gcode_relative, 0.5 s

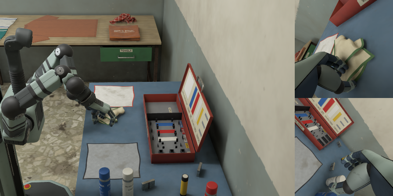R 470 -342 310, 0 1 -100, 100 0 0, 53, tips 12 7 104, 18 72 106, 3 73 105, -11 73 102. L 428 114 13, 2 1 -100, -64 -77 -2, 29, tips 12 -17 104, 17 -59 105, 3 -58 105, -10 -57 102. Base. Camera 542 -1516 1132, 8 85 -52, 100 -7 3

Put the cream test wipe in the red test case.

T1 G91 G1 X0.0 Y0.0 Z0.0 A0.0 B0.0 C0.0 S52.8
T2 G91 G1 X3.2 Y5.1 Z-0.8 A0.0 B0.0 C0.0 S14.1
T2 M100 (thumb) 0.0 -5.9 0.3
T2 M100 (index) 0.0 6.0 0.0
T2 M100 (middle) 0.0 7.2 0.1
T2 M100 (ring) 0.0 9.1 0.1
